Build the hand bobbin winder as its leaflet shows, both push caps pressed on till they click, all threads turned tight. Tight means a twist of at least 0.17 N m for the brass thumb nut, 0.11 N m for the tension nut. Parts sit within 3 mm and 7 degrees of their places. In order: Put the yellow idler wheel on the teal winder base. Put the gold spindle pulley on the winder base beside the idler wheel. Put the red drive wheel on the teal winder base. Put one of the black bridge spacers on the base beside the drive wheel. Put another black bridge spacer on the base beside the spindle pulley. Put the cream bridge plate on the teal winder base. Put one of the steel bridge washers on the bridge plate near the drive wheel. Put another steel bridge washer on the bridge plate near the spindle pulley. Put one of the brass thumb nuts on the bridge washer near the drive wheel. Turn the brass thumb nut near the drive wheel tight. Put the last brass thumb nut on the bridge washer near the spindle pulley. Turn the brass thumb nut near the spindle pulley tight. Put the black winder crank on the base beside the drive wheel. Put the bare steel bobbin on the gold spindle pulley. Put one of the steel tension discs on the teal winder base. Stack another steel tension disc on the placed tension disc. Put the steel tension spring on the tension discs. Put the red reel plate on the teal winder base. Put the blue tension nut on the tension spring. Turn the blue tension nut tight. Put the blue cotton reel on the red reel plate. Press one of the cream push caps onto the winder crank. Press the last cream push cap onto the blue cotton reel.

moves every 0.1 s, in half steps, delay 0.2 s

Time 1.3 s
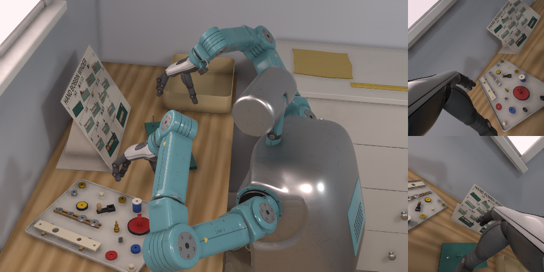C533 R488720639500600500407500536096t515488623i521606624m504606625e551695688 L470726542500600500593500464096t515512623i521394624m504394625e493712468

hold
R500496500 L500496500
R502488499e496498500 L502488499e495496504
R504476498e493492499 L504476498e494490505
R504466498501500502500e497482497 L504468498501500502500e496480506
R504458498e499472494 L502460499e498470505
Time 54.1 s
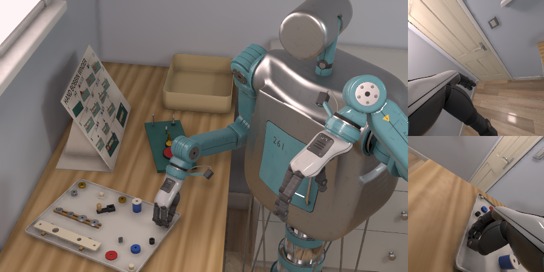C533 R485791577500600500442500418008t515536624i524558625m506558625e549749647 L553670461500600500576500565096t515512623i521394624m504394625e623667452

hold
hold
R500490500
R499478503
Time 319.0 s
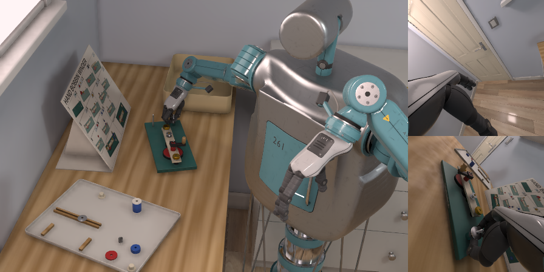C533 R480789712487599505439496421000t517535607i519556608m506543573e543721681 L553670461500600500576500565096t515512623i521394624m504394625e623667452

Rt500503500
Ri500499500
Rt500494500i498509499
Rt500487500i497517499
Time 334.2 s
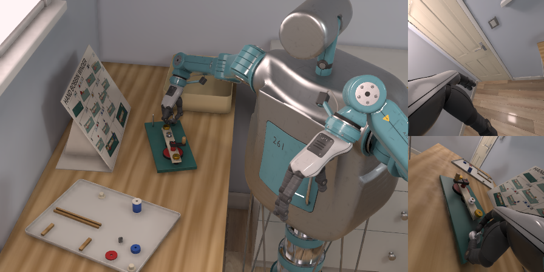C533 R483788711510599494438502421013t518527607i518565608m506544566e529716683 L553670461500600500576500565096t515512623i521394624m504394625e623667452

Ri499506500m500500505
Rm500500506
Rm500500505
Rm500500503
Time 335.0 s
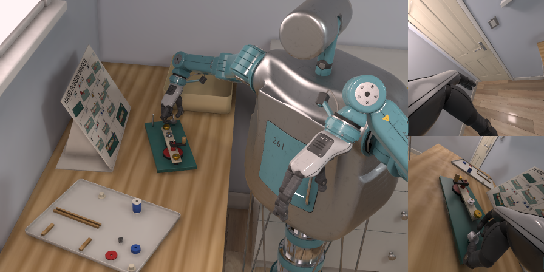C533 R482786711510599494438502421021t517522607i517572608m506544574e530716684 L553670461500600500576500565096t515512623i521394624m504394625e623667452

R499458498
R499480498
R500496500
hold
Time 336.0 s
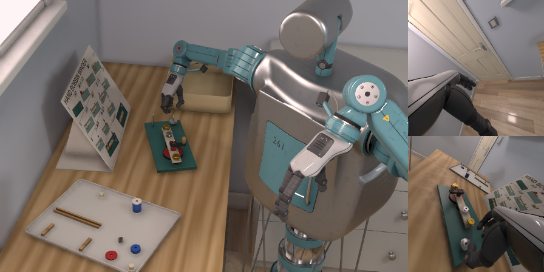C533 R483776711510599494438502421022t517521607i517573609m506543575e537712686 L553670461500600500576500565096t515512623i521394624m504394625e623667452

Rt500476504i505516503m501554530
Rt499487500i505505500m502541510
Rt498495499i504503499m502520500
Rt498498500i502504499
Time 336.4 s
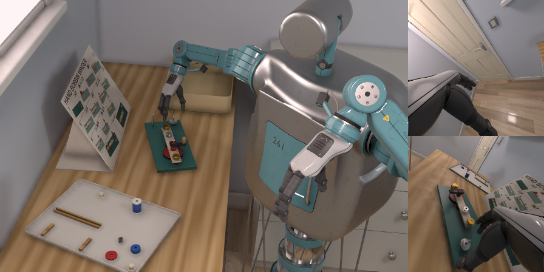C533 R483776711510599494438502421086t518494624i520603625m505587625e537712686 L553670461500600500576500565096t515512623i521394624m504394625e623667452

hold
Rm500501500
hold
R500498496t500502500i500499500m500498500
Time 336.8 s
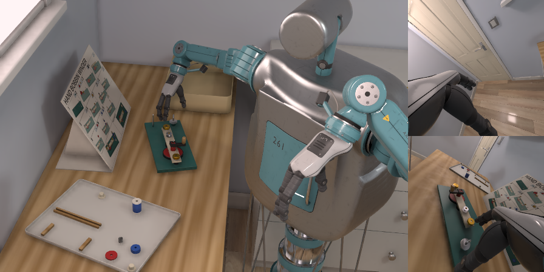C533 R483776711510599494438502421096t516488623i524604625m507606625e537712686 L553670461500600500576500565096t515512623i521394624m504394625e623667452

R494496478500498500500e517498502
R491494455500496500500t500504501i500496501m500498500
R488494438m500497500
R487492432499496503500t500504501i500495501
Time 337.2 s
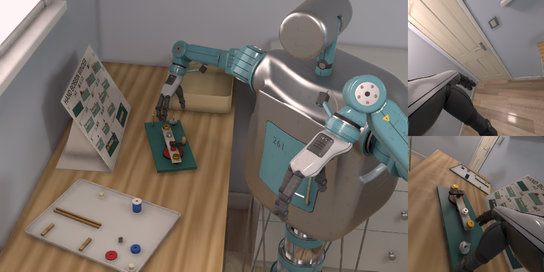C533 R482776708511599494439502421096t516490623i524604625m507605625e538712686 L553670461500600500576500565096t515512623i521394624m504394625e623667452

R485490428499496503500i500498500m499500500
R484490426499496503500t500506501i500498500m500499500
R485492428t499503500i500499500m500498500
R485492428499496503500t499505500i500495500m500495500
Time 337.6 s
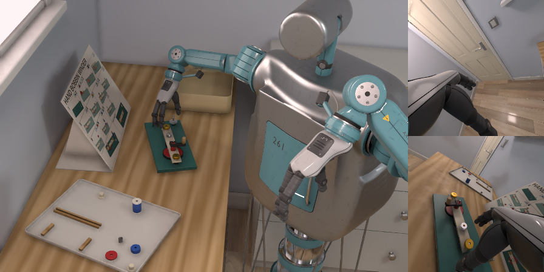C533 R479774693510599495441502419092t516494624i524599625m506603625e546715685 L553670461500600500576500565096t515512623i521394624m504394625e622667452

R485492428m500495500
R485492428501496502500t500504500i500496500m500495500
R485492428501496502500t500504500i500496500m500495500
R487494427499496503500t500504500i500496500m500495500
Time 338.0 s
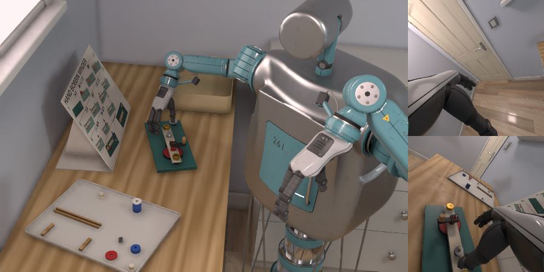C533 R475772676508600496444502417081t515500625i524594625m506597625e550717683 L553670461500600500576500565096t515512623i521394624m504394625e622667452

R485496428499496503500t500504500i500496500m500495500
R485496428498496501500t500504500i500496500m500495500e490504499
R485496428498496501500t500504500i500496500m500495500
R485498428499496503500t500504500i500496500m500495500
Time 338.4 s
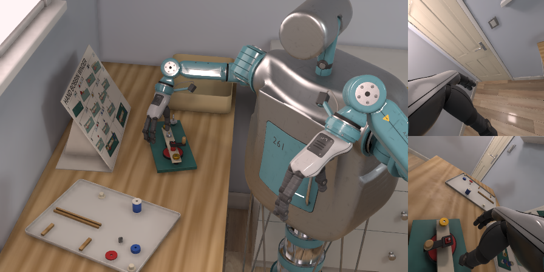C533 R472771661507600497446501416071t515504625i524590625m506591625e549719682 L553670461500600500576500565096t515512623i521394624m504394625e623667452

R485500428501496502500t500504500i500496500m500495500
R485500428501496502500t500504500i500495500m500495500
R485498428t500504500i500495500m500495500
R484498426499496503500t500504500i500495500m500495500
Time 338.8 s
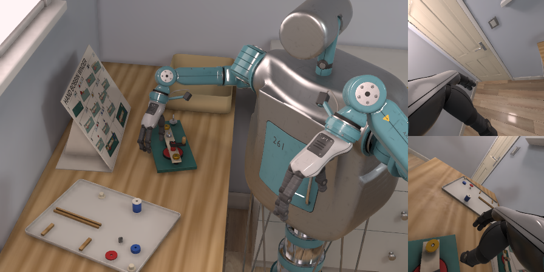C533 R469771646506600498449501414061t515509625i524585625m506585625e545721681 L553670461500600500576500565096t515512623i521394624m504394625e623667452

R483500420499496503500t500504500i500495500m500495500
R481500412499494503500t500504500i500495500m500495500
R479500402499494503500t500504500i500495500m500495500
R478500395499494503500t500504500i500495500m500495500
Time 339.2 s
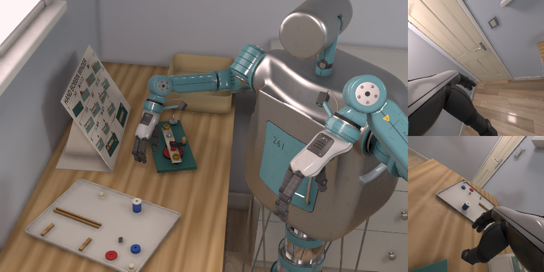C533 R465771629505600498451501413051t515513625i524579626m506579625e537724679 L553670461500600500576500565096t515512623i521394624m504394625e623667452

R479498393501494502500t500504500i500495500m500495500
R479498393499494503500t500504500i500495500m500495500
R477498394499496503500t500504500i500495500m500495500
R477500394499496503500t500507500i500495500m500495500
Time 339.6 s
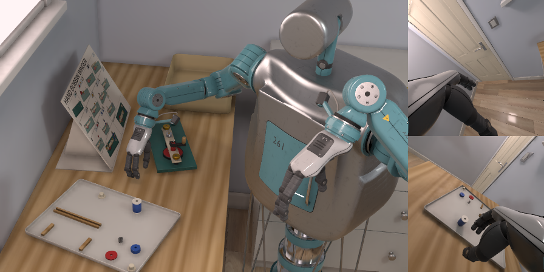C533 R461770606504600499455501411040t515518625i524572626m506573625e522727674 L553670461500600500576500565096t515512623i521394624m504394625e623667452

R477500394499494503500t500505500i500495500m500495500e431526438
R479502393499494503500t500505500i500495500m500495500e438532427
R480512394499494503500t500505500m500496500e448534419
R480526399499494503500t500505500
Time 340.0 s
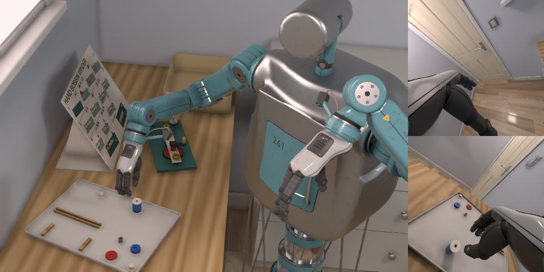C533 R456771587502600500458501409030t515523625i524567626m506568625e511730666 L553670461500600500576500565096t515512623i521394624m504394625e623667452

R479542406499494503500t500503499i500498499
R483552416499496503500t500506498i500497499m500496499
R488552438t500501500i501500500m501500500
R495544462499498503500
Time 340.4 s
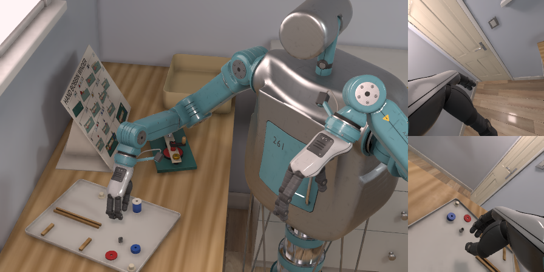C533 R452777566501600500462501408021t515528624i523564625m506565625e501737648 L553670461500600500576500565096t515512623i521394624m504394625e623667452

R499526482i500502501m500502501
R499510494
hold
hold
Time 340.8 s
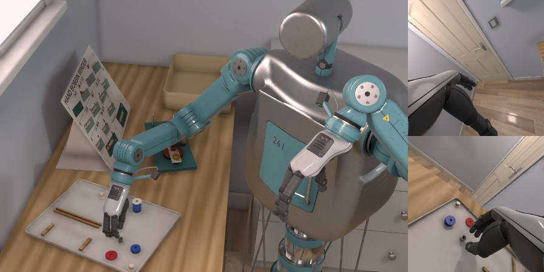C533 R450784559499600500463500407021t515529624i524565626m507565625e500741639 L553670461500600500576500565096t515512623i521394624m504394625e623667452

hold
R510512497499500498500
R518524495
R515532494
R507530496
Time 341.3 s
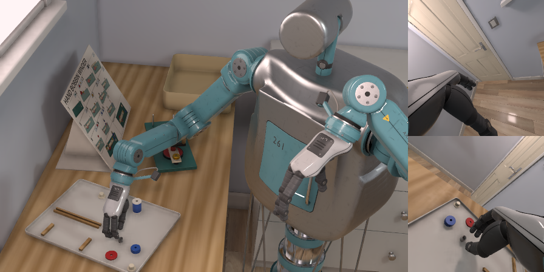C533 R451785559500600500463500407022t515529624i524565626m506565626e501741639 L553670461500600500576500565096t515512623i521394624m504394625e623667452

R502520499
hold
R501502502
Rt500503500i500496500m500496500
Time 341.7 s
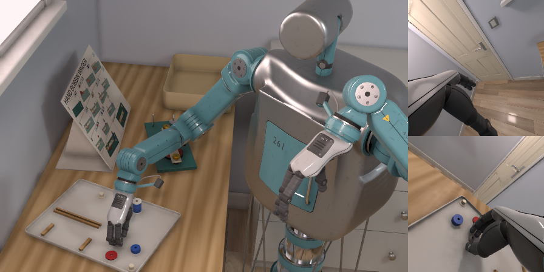C533 R453791558500600500463500407022t515529624i524565626m506565626e503743638 L553670461500600500576500565096t515512623i521394624m504394625e623667452

Rt500506500i500494500m500494500
Ri500494500
Rt500506500i500493500m500494500
Rt500507499i500493499m500494499
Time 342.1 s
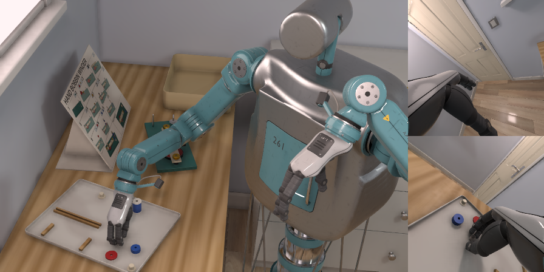C533 R453791558500600500463500407016t515530625i524561626m506561626e503743638 L553670461500600500576500565096t515512623i521394624m504394625e623667452

Rt500507499i500493499m500494499
Rt500508499i500494499m500494499
Rt500505498i500499499m500499499
Rt501510497i499498499m500497498
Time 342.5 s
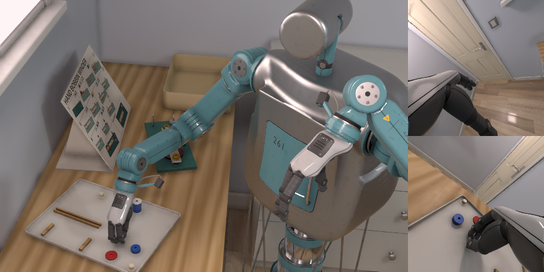C533 R453791558500600500463500407007t515533625i524554626m506555626e503743638 L553670461500600500576500565096t515512623i521394624m504394625e623667452

Rt502515495i498496498m499495497
Rt502515495i498495498
Ri498494498m499493497
Rt501513496
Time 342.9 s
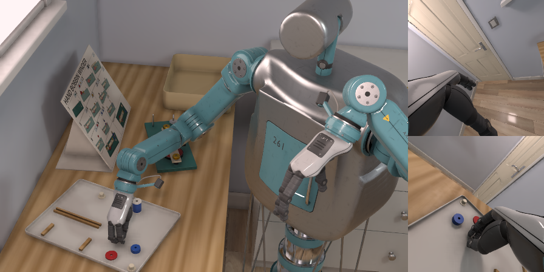C533 R453791558500600500463500407004t515536624i524554625m506555625e503743638 L553670461500600500576500565096t515512623i521394624m504394625e623667452

hold
Ri499493497
hold
R500494500
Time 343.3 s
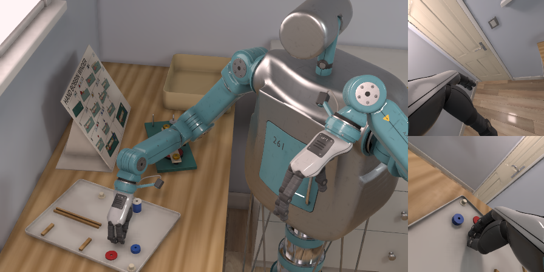C533 R453791558500600500463500407003t515536624i524554625m506555625e503743638 L553670461500600500576500565096t515512623i521394624m504394625e623667452

R500484500
R500476512
R504470532
R509466557
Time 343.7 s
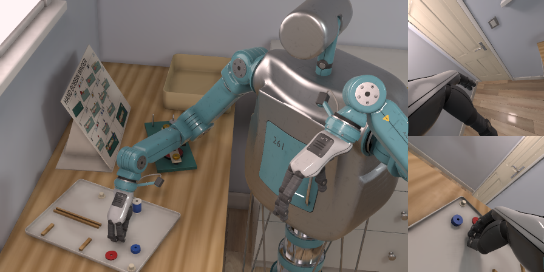C533 R453788559500600500463500407003t515536624i524553625m506555625e502742640 L553670461500600500576500565096t515512623i521394624m504394625e623667452

R514460579
R515456592e520464585
R518454598e527456588
R519454599e530450586
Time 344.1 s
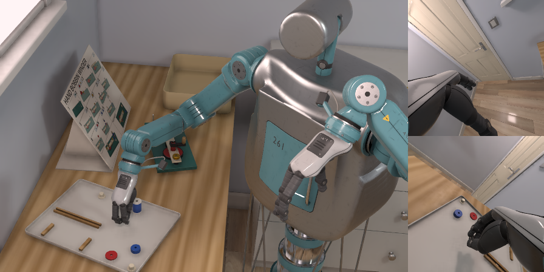C533 R455781571500600499463499407003t515536624i524553625m506555625e504738650 L553670461500600500576500565096t515512623i521394624m504394625e623667452

R517454600e536448581
R515458601e546452570
R516464603e557458560
R518472607e567468550
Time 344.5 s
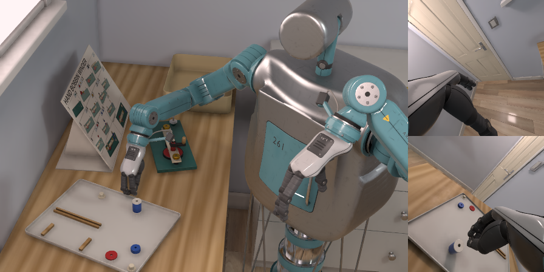C533 R460770595500600499463499407003t515536624i524553625m506555625e514726672 L553670461500600500576500565096t515512623i521394624m504394625e623667452

R519482608e573476540
R519490611e574482530
R517498612502500499500
R518502614
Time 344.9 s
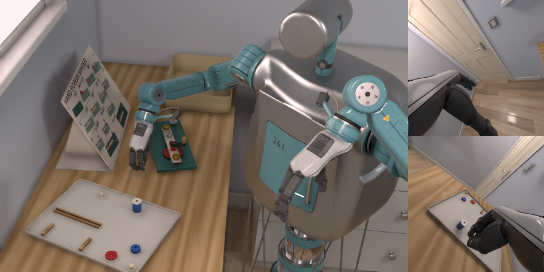C533 R464766617500600499463499407003t515536624i524553625m506555625e529720681 L553670461500600500576500565096t515512623i521394624m504394625e623667452

R520502613
R519502611
R519502611
R519502611e536500498
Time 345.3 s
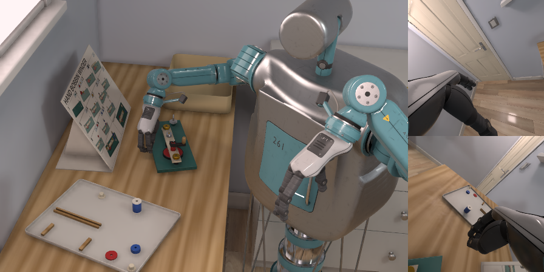C533 R467766640500600499463499407003t515536624i524553625m506555625e542718683 L553670461500600500576500565096t515512623i521394624m504394625e623667452

R519502611e526510493
R519504608
R519508608
R519510608t500512496
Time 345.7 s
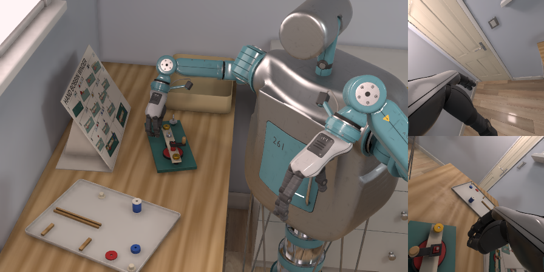C533 R471766661500600499463499407003t515536624i524553625m506555625e547718683 L553670461500600500576500565096t515512623i521394624m504394625e623667452

R518512609
R518512609
R519514608
R518514607
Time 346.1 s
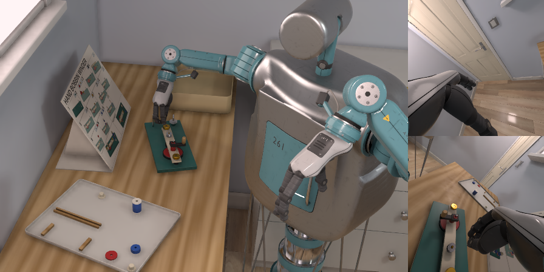C533 R475768684500600499463499407003t514536624i524553625m506555625e547716684 L553670461500600500576500565096t515512623i521394624m504394625e623667452

R517514605
R513516589
R510520563
R504518537
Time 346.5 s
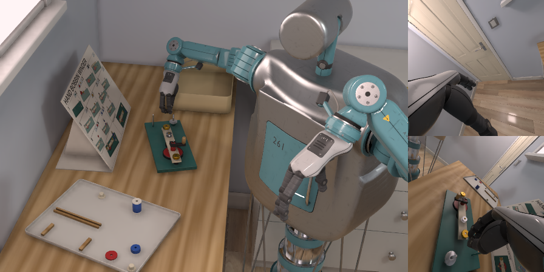C533 R479771708500600498463498407003t514536624i524553625m506555625e536711687 L553670461500600500576500565096t515512623i521394624m504394625e623667452

R502510515
hold
hold
hold
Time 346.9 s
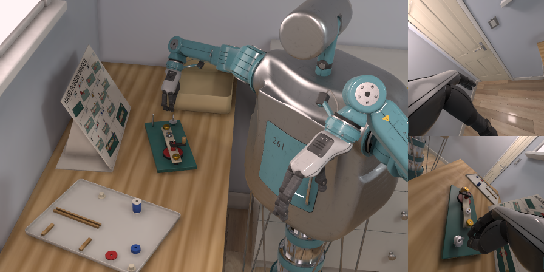C533 R480773712500600499463499407003t514536624i524553625m506555625e531710687 L553670461500600500576500565096t515512623i521394624m504394625e623667452

Rm500492496
hold
hold
R514508497501500502500
R526516493
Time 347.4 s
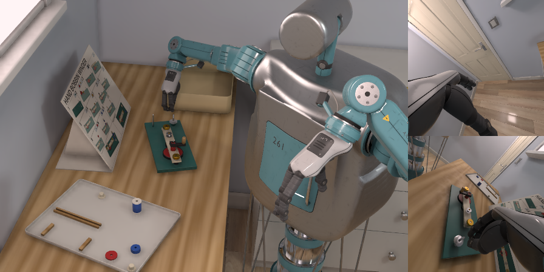C533 R480773712500600500463500407003t514536624i524553625m506555625e531710687 L553670461500600500576500565096t515512623i521394624m504394625e623667452

R519516494
R503512496
R496518497
R497524499
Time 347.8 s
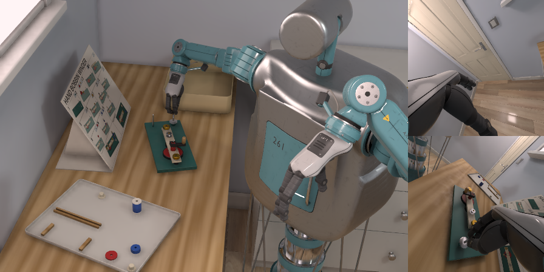C533 R483776711499600500463500407003t514536624i524553625m506555625e535712686 L553670461500600500576500565096t515512623i521394624m504394625e623667452

R500528500
R500526500
R500518500
hold
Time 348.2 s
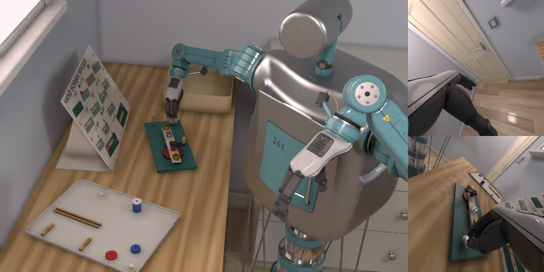C533 R483780711499600500463500407003t514536624i524553625m506555625e533713685 L553670461500600500576500565096t515512623i521394624m504394625e622667452

hold
hold
Rt501506498i499497499m500496498
Rt500499500i500499500m500499500
Ri500501500m500501500
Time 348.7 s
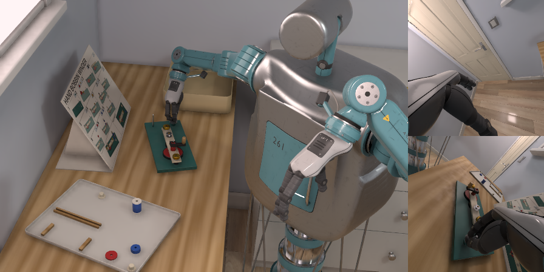C533 R483783711499600500463500407003t514536624i524553625m506555625e532714685 L553670461500600500576500565096t515512623i521394624m504394625e623667452

Rt500499500i500502500m500502500
Rt500499500i500503500m500503500
Rt500498500i500503500m500503500
Rt500495500i501508500m500507500
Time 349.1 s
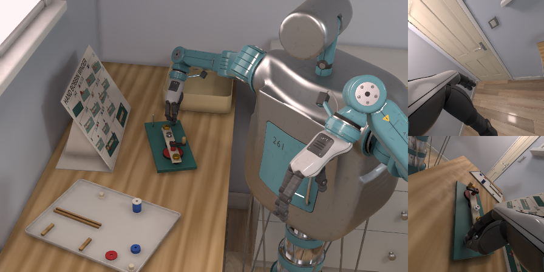C533 R483782711499600500463500407007t514534625i524554625m506557626e532714685 L553670461500600500576500565096t515512623i521394624m504394625e623667452

Rt501496500i500507500m500505500
Rt501498500
hold
R500488500t500501500
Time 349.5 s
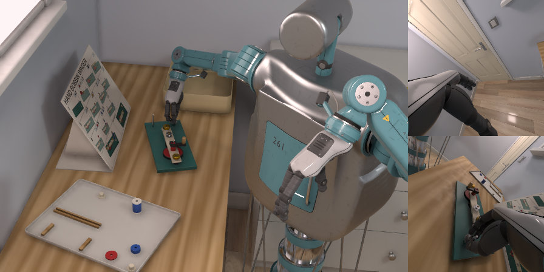C533 R483783711499600500463500407018t515530625i525562625m506563626e532714685 L553670461500600500576500565096t515512623i521394624m504394625e623667452

R500470500
R499460494
R497462486
R496474484
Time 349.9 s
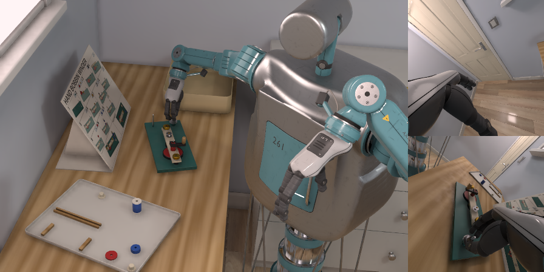C533 R483780711499600500463500407018t515530625i524563625m506563626e534713686 L553670461500600500576500565096t515512623i521394624m504394625e623667452

R498488492
hold
hold
hold
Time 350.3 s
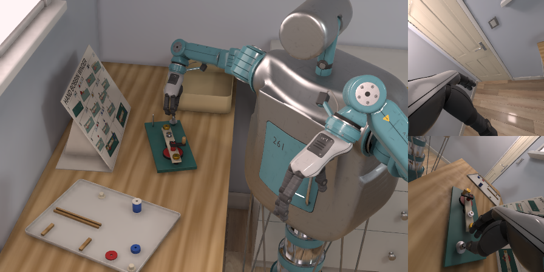C533 R482774709499600500463500407018t515530625i524563625m506563626e538712686 L553670461500600500576500565096t515512623i521394624m504394625e623667452

hold
Rt500496501i499507502m500497497
Rt500483502i498521503m499485485
Rt500470501i496531501m499479467
Rt501465498i494534497m500486460
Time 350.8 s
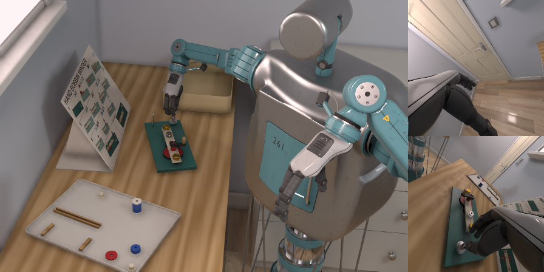C533 R482774709499600500463500407020t515529625i524566626m506561624e538712686 L553670461500600500576500565096t515512623i521394624m504394625e623667452

Rt501472497i495524496m501496467
Rt500483497i494513497m501501481
Rm501500492
Rm500499496
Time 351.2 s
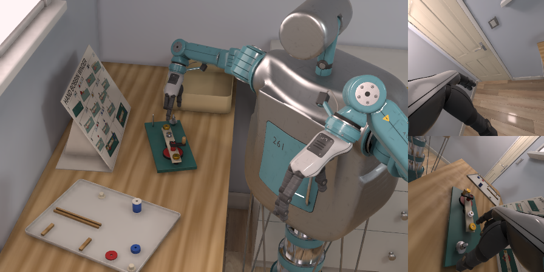C533 R482774709499600500463500407067t516492624i518603625m506544580e538712686 L553670461500600500576500565096t515512623i521394624m504394625e623667452

R500500496t500501500i500499500
R496498477500504500500t500501500
R490496453500510500500t500503501i500498501e543508494
R484490426500516500500e556516489
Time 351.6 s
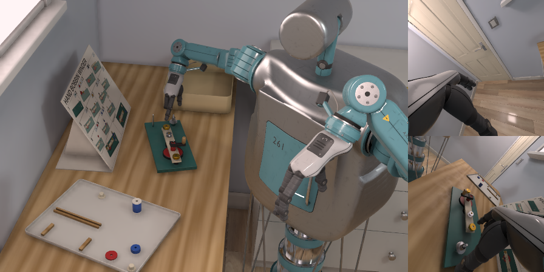C533 R482774707500600500462500408069t515489623i515602625m506543575e540713686 L553670461500600500576500565096t515512623i521394624m504394625e623667452

R481488410500520500500t500505501i500499500e559522483
R480488399498524501500t500507502i500497501e555526479
R477488394498524501500t500503500i500498500e546522479
R477488394498524501500t500502500i500498500
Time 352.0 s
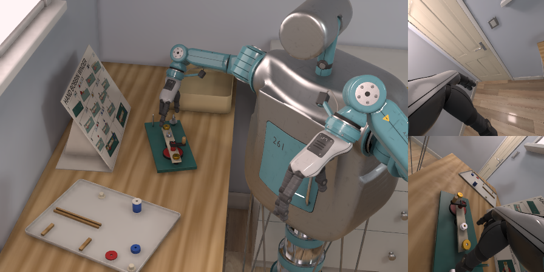C533 R479772692500600501452501412064t515493624i515600625m506543574e548715684 L553670461500600500576500565096t515512623i521394624m504394625e622667452

R477490394498524501500t500505501i500494501m500500498
R477490394498524501500t500502500i500501499m500501500
R477490394498524501500t500503499i500501498
R479494393498522501500t500501499i500500498m500500501
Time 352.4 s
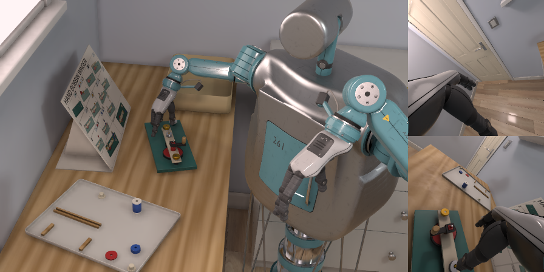C533 R474770667500600501435501424055t515498625i516592628m506543573e557721679 L553670461500600500576500565096t515512623i521394624m504394625e623667452

R477496394498522501500t500502499i500497498
R478498395498524501500t500504500i500499499
R478498395498524501500t500505498i500496496
R477500394498524501500t500506496i500495494e467552461
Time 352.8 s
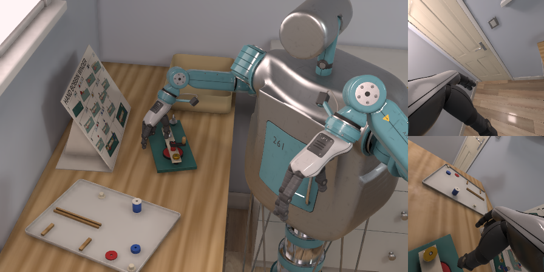C533 R469769645500600501423501436052t516501624i516591625m506544574e555726676 L553670461500600500576500565096t515512623i521394624m504394625e623667452

R477500394497524499500t500506493i500495493
R478500395497524499500t499504493i499497493
R478500395500524500500t499503493i499496492
R478500395500524500500t500504495i500499499
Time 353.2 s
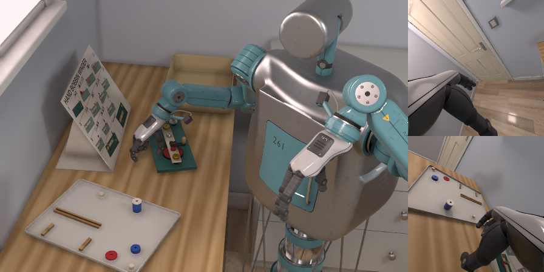C533 R464769622500600500413500450041t516508618i515585618m506544574e547737667 L553670461500600500576500565096t515512623i521394624m504394625e623667452

R476502396500522500500t500505498i500496500m500500499
R476508396500522500500t501505493i501497494m501500500e451550408
R479514397498524501500t500502500i500497498m500500499
R479520397498524501500t500499498i500501498m500500501
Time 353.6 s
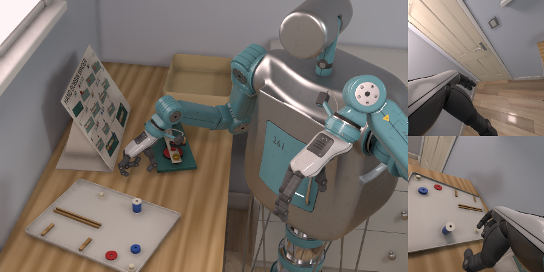C533 R460769603500600501407500463035t515512614i515581616m506544574e537745656 L553670461500600500576500565096t515512623i521394624m504394625e623667452

R479528397500522500500t500500499i500501500
R478534395500522500500t500502499i500497498m500500499e466514414
R479536397501522502500t500501497i500499497m500500499e455504431
R480538399501522502500t499500500i499500500e448496440
